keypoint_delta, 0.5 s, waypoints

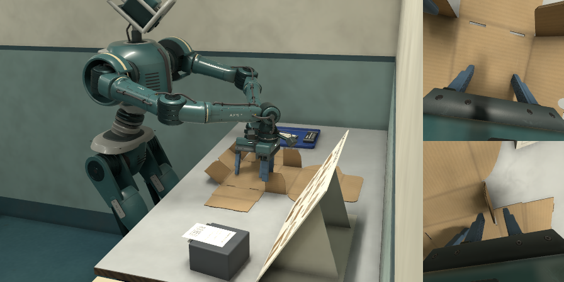R 166 636 1462, -1 100 0, -41 0 -91, 40. L 114 682 1593, -14 93 -33, -92 0 40, 79. Base. Camera 699, -1 33 94, 100 3 0

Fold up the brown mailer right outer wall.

R531500483498500492505500507 L497509501497502506505502501 B500500500
